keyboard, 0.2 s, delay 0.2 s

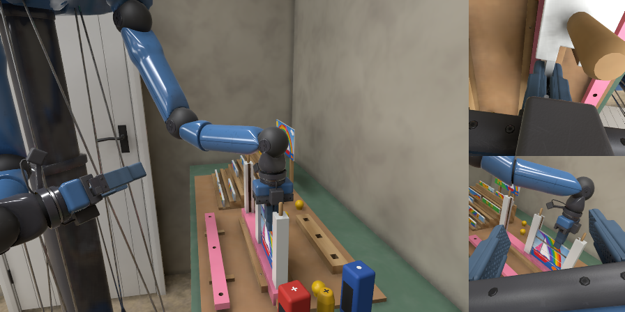R -217 207 552, 68 -7 73, 62 -48 -62, 94. L 87 406 700, 0 100 -1, -99 0 -14, 8. Base. Camera 581, -1 29 96, 100 3 0

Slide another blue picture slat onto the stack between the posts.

L> z12
